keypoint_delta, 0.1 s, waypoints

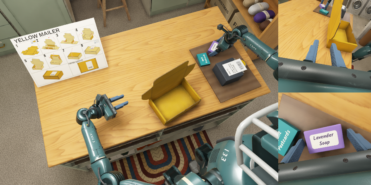R 462 1109 758, -29 94 18, 52 0 85, 107. L -75 977 366, 79 35 50, 54 -1 -84, 30. Base. Camera 1139, 0 92 38, 100 0 0

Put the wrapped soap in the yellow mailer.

R501501500531499552468500448 L500500500 B500500500
